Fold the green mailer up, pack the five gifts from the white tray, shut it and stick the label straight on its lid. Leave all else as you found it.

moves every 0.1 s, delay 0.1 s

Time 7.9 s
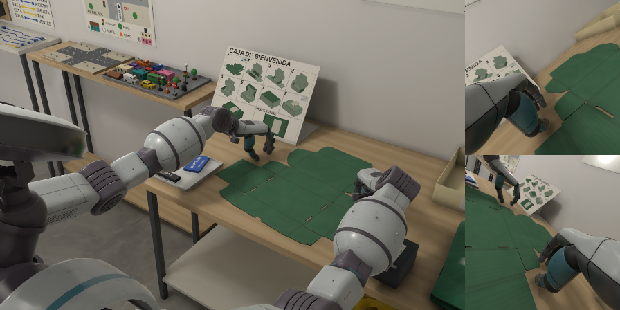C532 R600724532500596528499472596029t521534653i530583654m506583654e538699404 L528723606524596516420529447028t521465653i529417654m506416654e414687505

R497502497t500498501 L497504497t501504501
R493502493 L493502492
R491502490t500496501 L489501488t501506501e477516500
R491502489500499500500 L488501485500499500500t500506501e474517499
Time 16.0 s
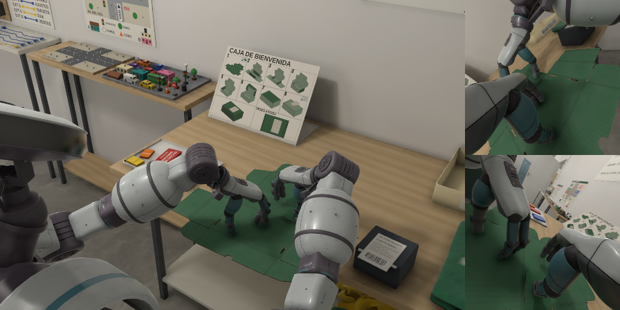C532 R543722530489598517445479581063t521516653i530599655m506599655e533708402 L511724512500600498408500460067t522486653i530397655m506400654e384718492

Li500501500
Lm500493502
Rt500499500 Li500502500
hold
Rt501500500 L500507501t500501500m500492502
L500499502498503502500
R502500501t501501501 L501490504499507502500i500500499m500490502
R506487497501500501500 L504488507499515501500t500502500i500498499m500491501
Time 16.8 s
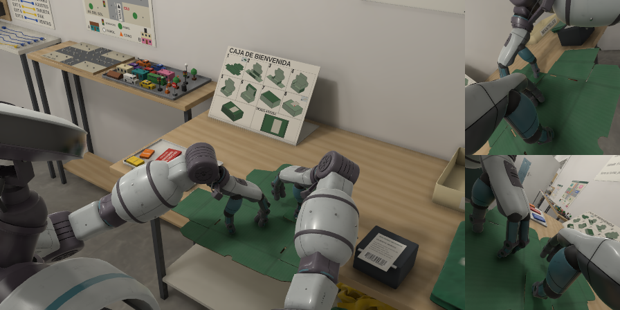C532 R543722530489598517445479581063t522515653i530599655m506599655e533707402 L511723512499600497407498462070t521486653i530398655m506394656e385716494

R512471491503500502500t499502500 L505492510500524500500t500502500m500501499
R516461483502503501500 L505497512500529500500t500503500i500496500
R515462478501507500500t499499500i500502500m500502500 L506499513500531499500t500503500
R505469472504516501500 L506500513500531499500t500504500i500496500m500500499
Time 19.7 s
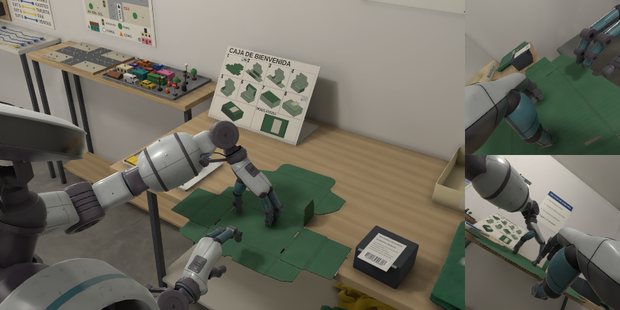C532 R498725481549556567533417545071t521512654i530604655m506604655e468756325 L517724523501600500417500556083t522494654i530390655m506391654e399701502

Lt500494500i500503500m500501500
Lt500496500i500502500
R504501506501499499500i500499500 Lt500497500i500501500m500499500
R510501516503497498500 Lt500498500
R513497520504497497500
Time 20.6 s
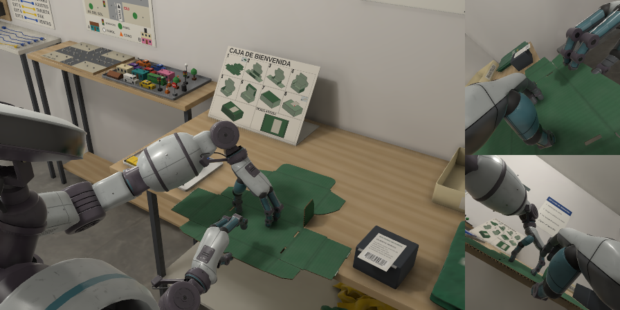C532 R502717488549550571528414542074t521508653i530602655m506602655e476756331 L517724523501600500417500556084t521494653i530390654m506391654e399701502

R509477515t500502500i500495500m500495500
R512482520t500502500i500494500m500493500
R516490524i500495500e517497526 Lt500499500
R518497527i500495500m500495500e520495524
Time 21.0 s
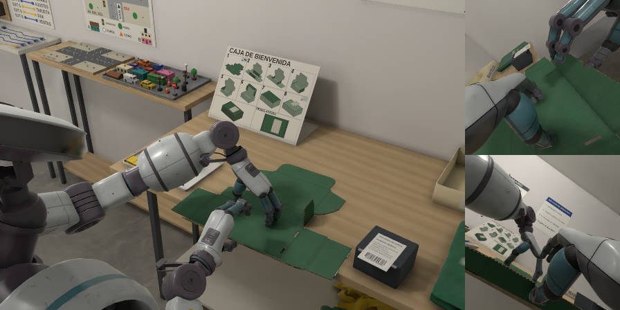C532 R507709494548551571529414542072t521502653i530594655m506594655e482755341 L517724523501600500417500556084t521494653i530390654m506391654e399701502

R518505528t500504501i500495500m500495500e526493520
R517511526i500495500m500495500e525493516
R515516524i500495500m500495500e514496512
R513516519t501509500i500497499m500498499
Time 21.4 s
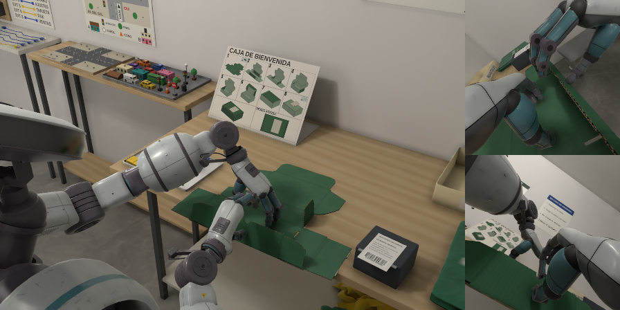C532 R512711503548551571529414542062t520506653i530588655m506589655e491752349 L517724523501600500417501556084t521495653i529390654m506391654e399701502

R508512512501500499500t501511500i500497499m500499499
Rt502512500i500496499m500498499
Rt502512500i500495500m500497500
Rt503513500i500495500m500496500
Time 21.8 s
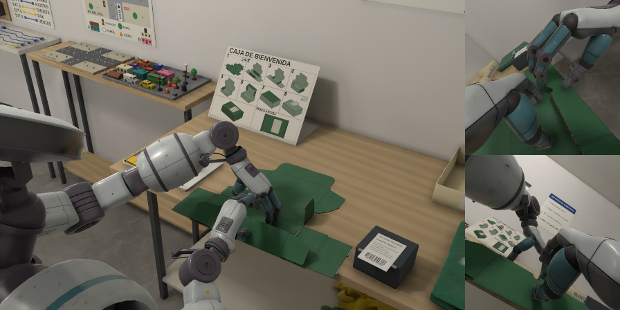C532 R513712504548552571529415543049t520514653i530583654m506586654e492752349 L517724523501600501417501556084t519495653i528390654m506391654e399701502

Rt502513500i500495500
R502501501t502509500i500503500m500503500
R494492488t501506501i500510501m500507501
R486487475t501502501i500512501m500509501e495503481
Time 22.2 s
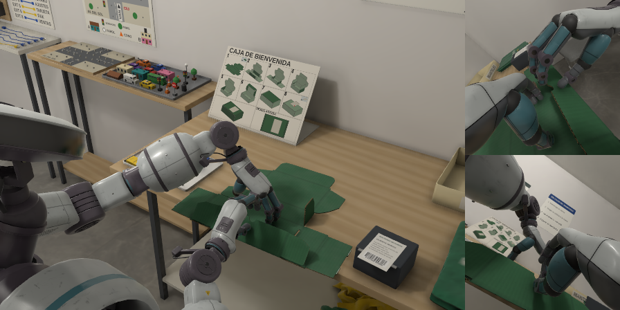C532 R512711503548551571528414542041t521524653i530585654m506587654e491753348 L517724523501600500417501556084t519495653i529390654m506391654e399701502

R479491466t500497501i500511501m500508501e491504472
R481498470t500496500e489504473
R489502484m500503500e491503484
hold
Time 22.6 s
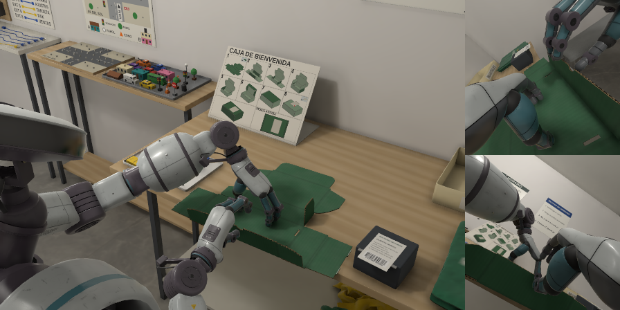C532 R505708491549550572528413541053t521521654i530595655m506595655e488754339 L517724523501600500417501556084t519495653i529390654m506391654e399701502

hold
hold
R515502483494499506500
R530503466487499511500e543486477
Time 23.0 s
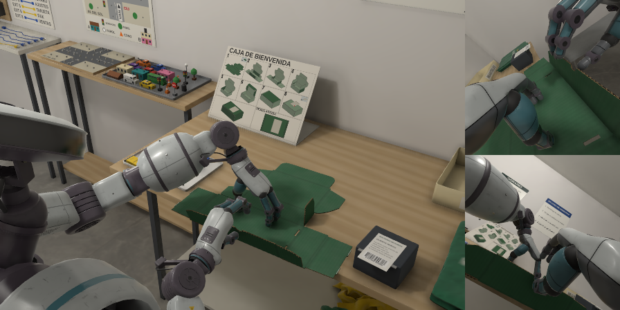C532 R506708489547553570530415544054t522521654i530595655m506596655e490753337 L517724523501600500417501556084t519495653i529389654m506391654e399701502

R537503457484498513500t500496500i500504500m500504500e556478472
R536503459483498514500t500499500i500501500m500500499e555475474
R535503459483499514500t500496500i500503500m500503500e552472475
R535503460483499513500t500499500i500500499m500501500e551469474
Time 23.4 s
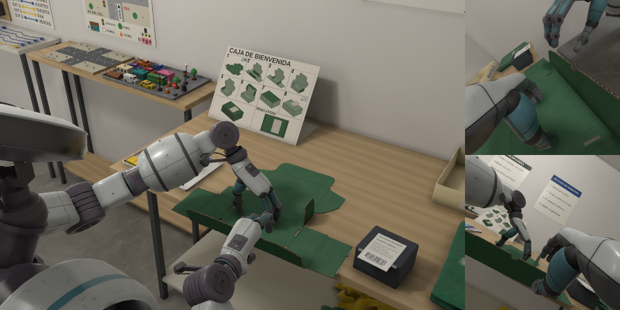C532 R522710468531578555545437563059t521518654i530598655m506598654e512743324 L517724523501600500417501556084t519495653i529390654m506391654e399701502

R534505462484499513500t500496500i500504500m500504501
R532510468485499512500t500499500i500501500m500501500
R525523482489499508500t500496500i500504501m500504500
R517535497494499504500t500499500i500501500m500501500
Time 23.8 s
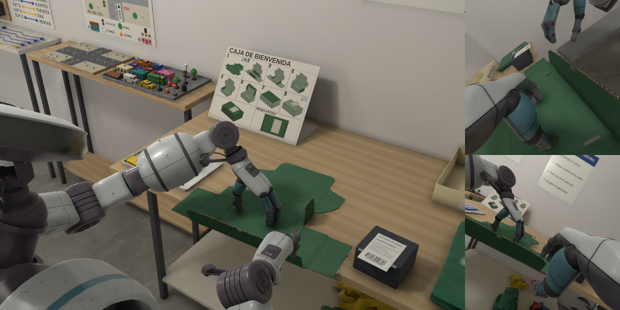C532 R532715456518589542552455573064t521516654i530600655m506600655e526732313 L517724523501600500417501556084t519495653i529390654m506391654e399701502

R512541508498500502500t500496500i500503500m500503500e493502490
R511537514t500501500i500499500m500499500e491505498
R512521521500500501500t500504500i500498500e498505512
R514504525499500502500t500501500i500499500e506502524
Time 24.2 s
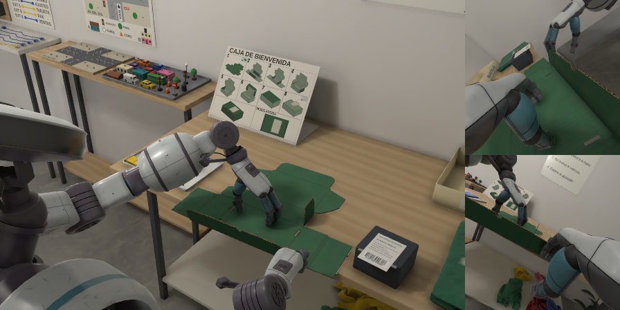C532 R537729462516590540553457574064t521516654i530600655m506601655e524733312 L517724523501600500417501556084t519495653i529390654m506391654e399701502

R514494528498500504500t500503500i500497500m500496500e512499533
R511491530498500506500t500504500i500495500m500495500e513497536
R506489531497499507500i500495500m500495500e513496541
R501488531495499507500t500505500i500494500m500494500
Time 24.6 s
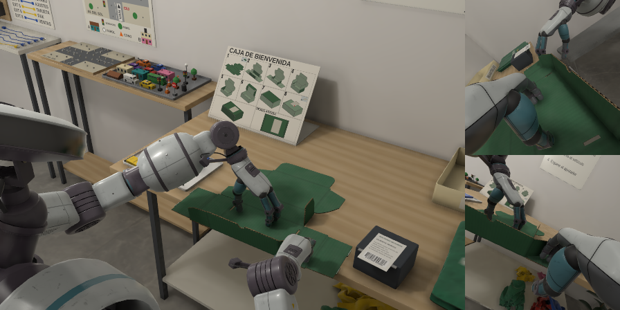C532 R541725472509592538555464575056t521519654i530595655m506596655e529733327 L517724523501600500417501556084t519495653i529390654m506391654e399701502

R495488530492498506500t500506500i500494500m500495500
R489489528491498506500t500509500i500494500m500494500
R485490525490499504500t500511500i500494500m500494500
R480493521488499502500t500511500i500494500m500494500
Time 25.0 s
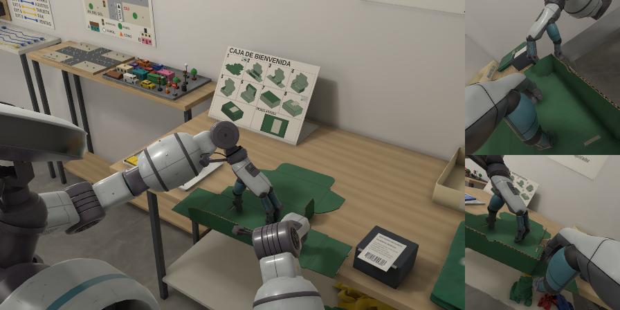C532 R537721482500596527556478580040t521528654i529586655m506589655e533730347 L517724523501600500417501556084t519495653i529390654m506391654e399701502

R477495516488499501500t500510500i500494500m500492500
R476497511488499499500t501500500i500493500m500490500
R478499506491499497500t501499499i501499500m500489500
R482502502494500496500t501507498i500497499m500499499
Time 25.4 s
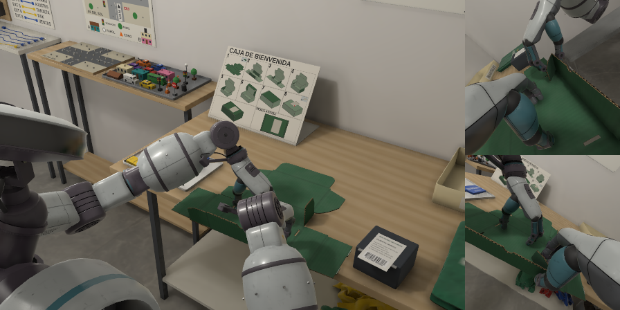C532 R527719487501599511555490583027t521532654i529580655m506578655e534727363 L517724523501600500417501556084t519495653i529390654m506391654e399701502

R487507498499500495500t502518496i500492497m500500498
R490508497503500495500t502527493i500485495m500498497
R495507498503500496500t502521494
R499504500t501509497i500493498m500498499
